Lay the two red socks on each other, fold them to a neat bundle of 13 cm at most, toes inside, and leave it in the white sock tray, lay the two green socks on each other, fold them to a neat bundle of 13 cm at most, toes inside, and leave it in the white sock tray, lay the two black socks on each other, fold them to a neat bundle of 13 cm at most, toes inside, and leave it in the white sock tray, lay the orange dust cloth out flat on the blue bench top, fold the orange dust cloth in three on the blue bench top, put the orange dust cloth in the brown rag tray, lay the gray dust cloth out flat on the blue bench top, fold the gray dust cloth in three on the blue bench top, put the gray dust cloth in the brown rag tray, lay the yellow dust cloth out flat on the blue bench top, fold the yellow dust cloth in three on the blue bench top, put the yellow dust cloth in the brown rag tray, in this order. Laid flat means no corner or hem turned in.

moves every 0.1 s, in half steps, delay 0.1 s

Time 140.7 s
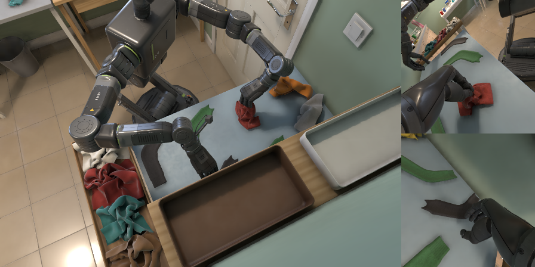C567 R499732317500600500566500425030t515524624i521570625m504569625r488570622l473572609e403681332 L544739396501600500594499534000t512458625i520453624m504446626r487452621l473451610e535702468

L497528524500510500500
L496528522500508500500
L496528520500506500500
L498526518
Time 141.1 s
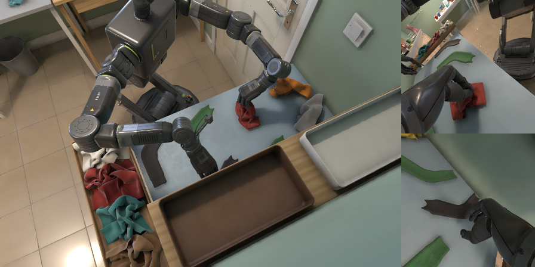C567 R499732317500600500566500425030t515524624i521570625m504569625r488570622l473572609e403681332 L543744399501600500596499529000t512458625i520453624m504446626r487452621l473451610e536705471

L499520514500502502500e503508508
L499514510
hold
L498502504
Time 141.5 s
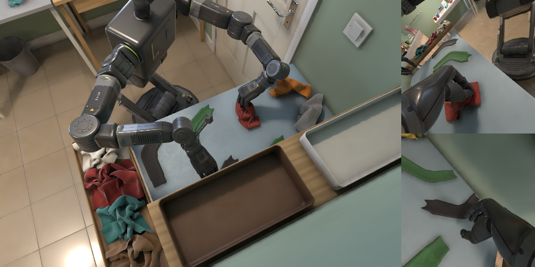C567 R499732317500600500566500425030t515524624i521570625m504569625r488570622l473572609e403681332 L543748401500600500596500528000t512458625i520453624m504446626r487452621l473451610e537707473

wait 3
Lt506472487i499512495m501510495r500499501l499499500
Lt505487494i500500499m500502497r500493501l500495500
Lt504505499i501489501m500494499r500487501l499489500
Lt504512500i501485501m500491499r500490500l500487500
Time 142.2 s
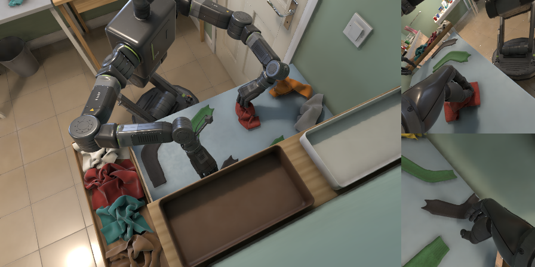C567 R499732317500600500566500425030t515524624i521570625m504569625r488570622l473572609e403681332 L543749401500600500596500528000t511458624i521450625m504444625r487446622l472446609e537708474

Lt504513500i501484501m500491500r501490500l500491500
Li500490500m500495500l500493500
Lt500503500i500497500l500496500
hold
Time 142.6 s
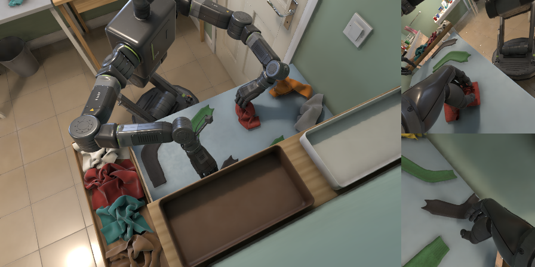C567 R499732317500600500566500425030t515524624i521570625m504569625r488570622l473572609e403681332 L543749401500600500596500528020t515470624i521435625m504436625r488437622l472436609e537708474

hold
Li500501500
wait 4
L498490504
L498480504500498498500
L499468506500494498500
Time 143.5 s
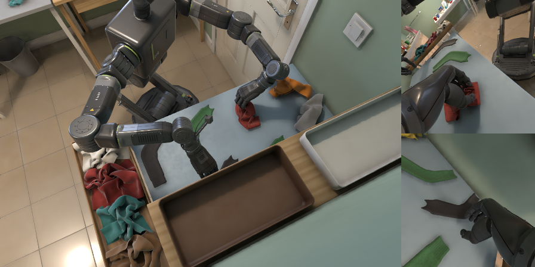C567 R499732317500600500566500425030t515524624i521570625m504569625r488570622l473572609e403681332 L543748401500600500596500528018t515470624i521437625m504436625r488436622l472434609e538707474

L499464506500492500500
L499464506498490500500
L501470506500488500500
L504474504500486500500
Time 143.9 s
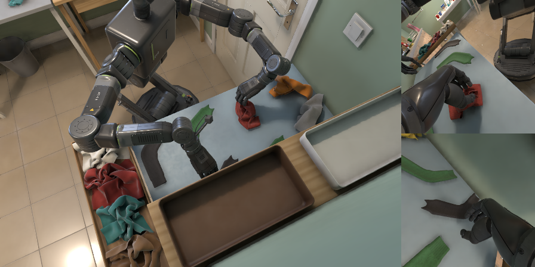C567 R499732317500600500566500425030t515524624i521570625m504569625r488570622l473572609e403681332 L543741402501600500594500534018t515470624i521437625m504436625r488436622l472434609e539705477

L504480502500484502500
L506482501500480500500
L510484499500476500500
L513484495498472500500
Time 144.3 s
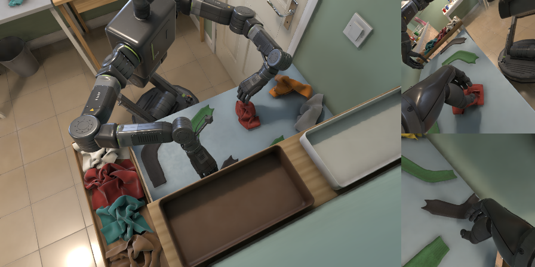C567 R499732317500600500566500425030t515524624i521570625m504569625r488570622l473572609e403681332 L544738402500600500589500545018t515470624i521437625m504436625r488436622l472434609e540704479

L515484494498470500500
L517486492500468500500e504492515
L517486492500466500500e506488515
L517488490500464500500
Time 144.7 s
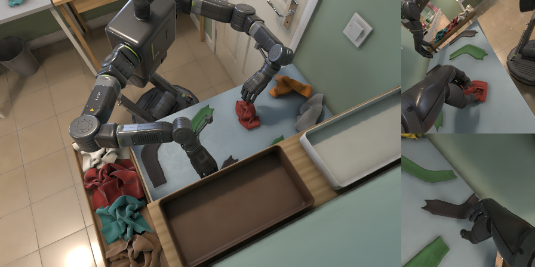C567 R499732317500600500566500425030t515524624i521570625m504569625r488570622l473572609e403681332 L547735400500600500580500560018t515470624i521437625m504436625r488436622l472434609e541703481

L519488490498462500500
L521490488498460500500
L519490488500460500500
L519492488500460500500
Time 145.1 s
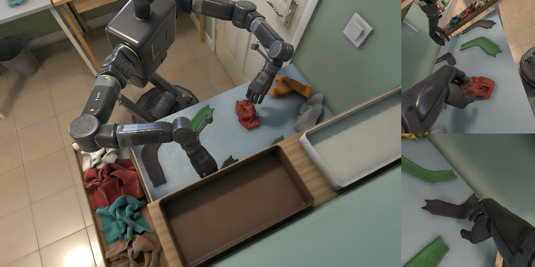C567 R499732317500600500566500425030t515524624i521570625m504569625r488570622l473572609e403681332 L552733397500600500559500581018t515470624i521437625m504436625r488436622l472434609e542702485

L517492488498462500500
L517494488498462500500
L515494490500464498500
L513496491500464498500e503488510
